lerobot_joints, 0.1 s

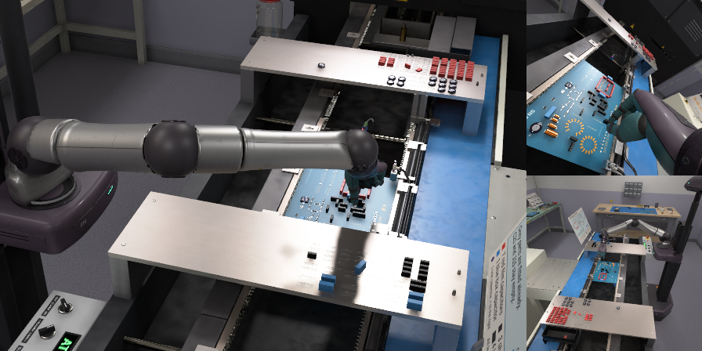R joints 14 72 63 56 -22 59 -68, 660 240 244, 0 7 -100, 4 100 7, 0, tips 15 39 124, 16 54 126, 6 44 66, -10 41 59, -22 41 54. Torso joints 744. Base. Camera 826 -1076 1196, -22 79 -57, 96 28 1
{"j1.pos": 14.4, "j2.pos": 72.3, "j3.pos": 63.3, "j4.pos": 55.7, "j5.pos": -21.7, "j6.pos": 58.5, "j7.pos": -68.2, "grip.pos": 0, "thumb_x.pos": 14.9, "thumb_y.pos": 38.7, "thumb_z.pos": 124.4, "index_x.pos": 16.2, "index_y.pos": 54.5, "index_z.pos": 126.2, "middle_x.pos": 6.4, "middle_y.pos": 44.0, "middle_z.pos": 66.2, "ring_x.pos": -9.8, "ring_y.pos": 40.7, "ring_z.pos": 59.3, "little_x.pos": -21.7, "little_y.pos": 40.7, "little_z.pos": 53.9, "t1.pos": 744.2, "forward.pos": 0.0, "left.pos": 0.0, "turn_left.pos": 0.0}

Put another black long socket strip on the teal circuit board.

{"j1.pos": 10.0, "j2.pos": 77.1, "j3.pos": 61.9, "j4.pos": 52.7, "j5.pos": -23.1, "j6.pos": 54.7, "j7.pos": -68.5, "grip.pos": 0, "thumb_x.pos": 15.9, "thumb_y.pos": 44.9, "thumb_z.pos": 122.5, "index_x.pos": 17.4, "index_y.pos": 47.4, "index_z.pos": 124.3, "middle_x.pos": 6.3, "middle_y.pos": 44.0, "middle_z.pos": 66.0, "ring_x.pos": -9.9, "ring_y.pos": 40.9, "ring_z.pos": 59.2, "little_x.pos": -21.4, "little_y.pos": 40.7, "little_z.pos": 53.8, "t1.pos": 744.0, "forward.pos": 0.0, "left.pos": 0.0, "turn_left.pos": 0.0}
